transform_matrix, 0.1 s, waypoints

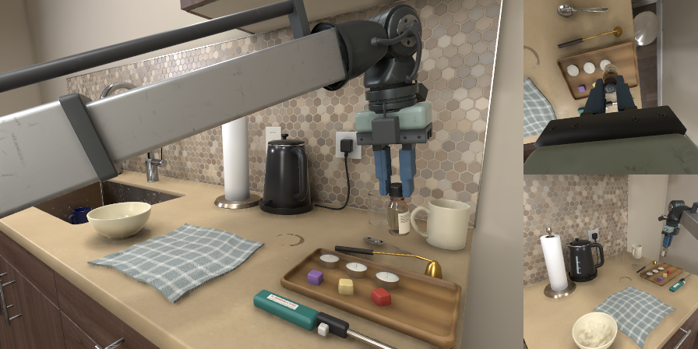R 997 239 183, 17 6 -98, 68 -73 7, 23. Camera 724 -178 291, 14 97 -19, 99 -14 -2
matrix: 0.716 0.678 0.167 0.997 0.679 -0.732 0.061 0.239 0.164 0.070 -0.984 0.183; gripper: 0.023

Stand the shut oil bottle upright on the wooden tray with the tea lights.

matrix: 0.744 0.660 0.100 1.010 0.661 -0.750 0.031 0.214 0.096 0.043 -0.994 0.171; gripper: 0.000
